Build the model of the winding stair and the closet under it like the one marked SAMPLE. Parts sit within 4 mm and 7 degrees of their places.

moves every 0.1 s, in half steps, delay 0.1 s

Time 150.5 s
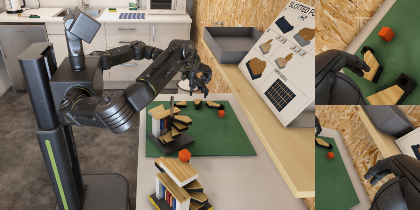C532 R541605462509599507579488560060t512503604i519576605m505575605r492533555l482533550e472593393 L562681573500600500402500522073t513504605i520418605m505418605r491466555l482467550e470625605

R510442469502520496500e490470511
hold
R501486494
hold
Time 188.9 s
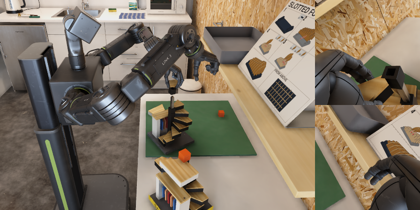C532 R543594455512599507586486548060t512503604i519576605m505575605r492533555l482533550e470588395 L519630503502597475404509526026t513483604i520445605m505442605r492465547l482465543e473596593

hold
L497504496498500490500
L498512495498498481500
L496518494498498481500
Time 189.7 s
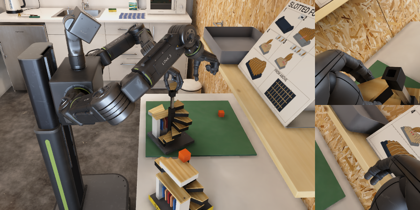C532 R543594456512599507586486548060t512503604i519576605m505575605r492533555l482533550e470588395 L519633502512596475405518525026t511483604i520446605m506442605r491464547l482465543e473596593

hold
hold
hold
hold
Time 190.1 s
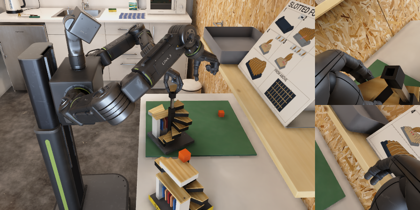C532 R543594456512599507586486548060t512503604i519576605m505575605r492533555l482533550e470588395 L519635502512596475405519525026t512483604i520446605m506442605r491464547l482465543e473597593

hold
hold
hold
L496502498507498499500
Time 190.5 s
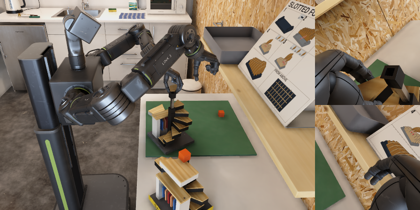C532 R543594456512599507586486548060t512503604i519576605m505575605r492533555l482533550e470588395 L519636502512596475405518525026t512482604i520446605m506442605r491464547l482465543e473597593

L496508498513494500500
L495524497513494500500
L496540498
L497552501
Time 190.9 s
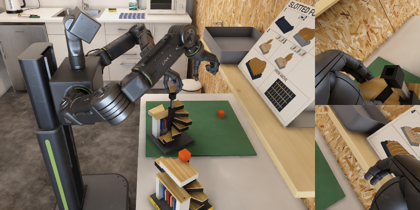C532 R543594455512599507586486548060t512503604i519576605m505575605r492533555l482533550e470588395 L519637502512597480404517524026t512482604i520446605m506442605r491464547l482465543e474596591

L497556501
L497548501
L497536501497500501500
L497520501t503479494m499511496
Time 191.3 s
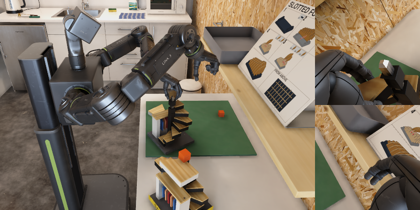C532 R543594456512599507586486548060t512503604i519576605m505575605r492533555l482533550e470588395 L519646501512597481404517524026t512482604i520445605m506442605r491464547l482465543e477600590

hold
L497502501
Le498492499
hold
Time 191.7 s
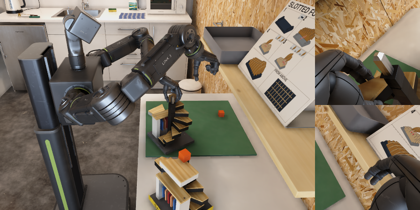C532 R543594456512599507586486548060t512503604i519576605m505575605r492533555l482533550e470588395 L519648501512597480404517524026t513482604i520446605m505442605r491464547l482465543e477602590

hold
hold
hold
L499500502t501482496i499508498m500509497
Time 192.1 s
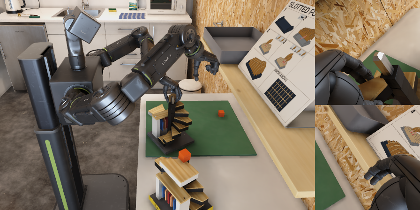C532 R543594455512599507586486548060t512503604i519576605m505575605r492533555l482533550e470588395 L519648501512597480404517524026t513482604i520446605m505442605r491464547l482465543e477601590

L499502502t500492499i500504499m500504499
Lt500501500i500499500m500499500
L497496501
L496478503t500501500i500498500m500498500
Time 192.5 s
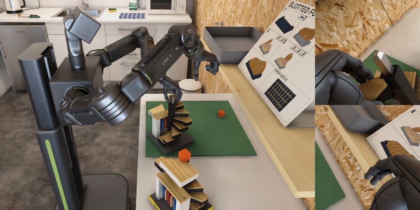C532 R543594455512599507586486548060t512503604i519576605m505575605r492533555l482533550e470588395 L519649501512597480404517524028t513484605i520445605m505442605r491464547l482465543e477601590

L498454508t500502500i500498500m500498500
L503434537t500504500i500495500m500495500
L506428569500502500500t500509500i500488500m500491500r500500503l500501503
L495460597504512502500t500512500i500483500m500486500r500501504
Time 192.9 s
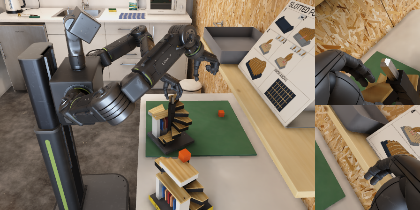C532 R543594455512599507586486548060t512503604i519576605m505575605r492533555l482533550e470588395 L519643503512597480404517524033t513486605i520442605m505439606r491464547l482465543e475599592

L482502611509524504500t500515500i500481500m500483500r500502506l501502503
L465548609513534506500t500517499i500481500m500482500r500501503l501501504e424546593
L455578601516540508500t500514499i500485499m500485500r500500503
L451592592517544506500r500500502
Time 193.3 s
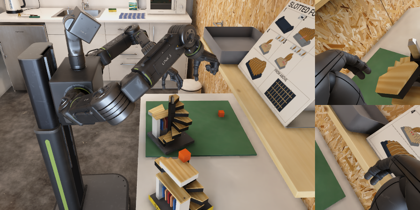C532 R543594456512599507586486548060t512503604i519576605m505575605r492533555l482533550e470588395 L517641519508598483407514534070t513502605i520420606m505420606r491466552l482467547e464602606

L448600588519546507500
L446600587518546504500l500500501
L447602586519546502500r500500501
L450606578517542501500
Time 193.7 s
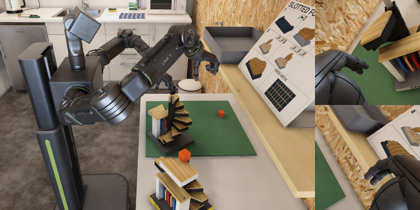C532 R543594456512599507586486548060t512503604i519576605m505575605r492533555l482533550e470588395 L509657534502600491418507557081t513510603i520411604m505411606r491466554l482467549e451612617

L458610567515536500500r500501501
L473600545511524501500e468530516
L485582524
L494552508
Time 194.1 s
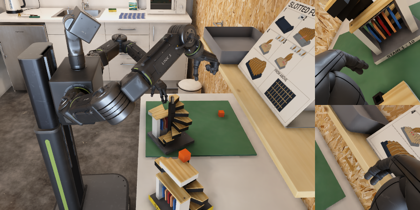C532 R543594456512599507586486548060t512503604i519576605m505575605r492533555l482533550e470588395 L501674546500600499431501573081t513511603i520411604m505411606r491466555l482467550e441620622

hold
hold
L498500499
hold
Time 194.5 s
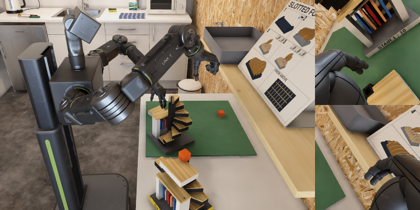C532 R543594456512599507586486548060t512503604i519576605m505575605r492533555l482533550e470588395 L501681547500600500433500574081t513511603i520411604m505411606r491466555l482467550e441622622

hold
hold
hold
hold
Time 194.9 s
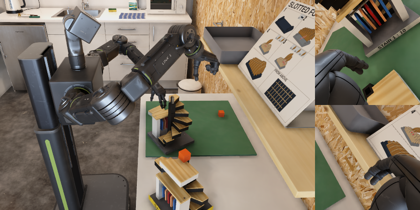C532 R543594456512599507586486548060t512503604i519576605m505575605r492533555l482533550e470588395 L501681547500600500433500574081t513511603i520411604m505411606r491466555l482467550e441622622

hold
L499518497
L497536496
L497556496
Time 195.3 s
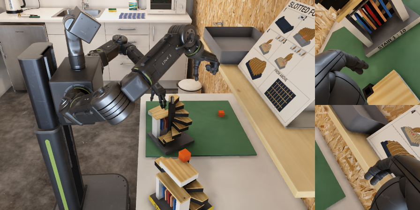C532 R543594456512599507586486548060t512503604i519576605m505575605r492533555l482533550e470588395 L501681547500600500433500574081t513511603i520411604m505411606r491466555l482467550e441622622

L497562496
L498558499
L498548499
L498530499
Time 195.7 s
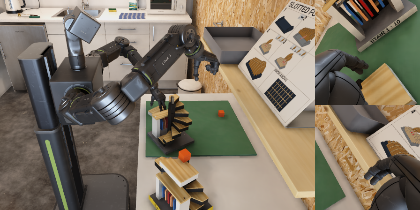C532 R543594456512599507586486548060t512503604i519576605m505575605r492533555l482533550e470588395 L501689546500600500433500574081t513511603i520411604m505411606r491466555l482467550e444625621

hold
hold
hold
hold
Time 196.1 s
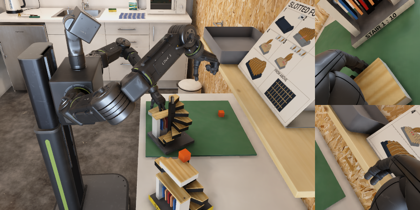C532 R543594456512599507586486548060t512503604i519576605m505575605r492533555l482533550e470588395 L501694546500600500433500574081t513511603i520411604m505411606r491466555l482467550e444626621

Lt499491501i500505501m500504499
hold
Lt500492501i500506501m500504500
Lt500495500i500505500m500505500
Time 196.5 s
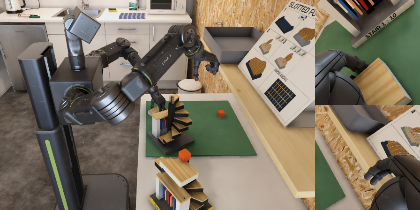C532 R543594456512599507586486548060t512503604i519576605m505575605r492533555l482533550e470588395 L501694546500600500433500574076t513504604i520416605m505414605r491466555l482467550e444626621

Lt500495500m500506500
Lt500495500i500503500
Lt500500501i500499500m500505500
Lt500493500i500503500m500503500
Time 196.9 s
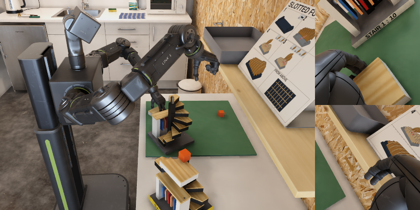C532 R543594456512599507586486548060t512503604i519576605m505575605r492533555l482533550e470588395 L501694546500600500433500574068t513500604i520419605m505419605r491466555l482467550e444626621

Lt501480500i499509501m500508500r500500498l500500499
Lt502468497i499514501m500513500l501500498
Lt502467496i499516501m500516499r500500497
Ll501499498
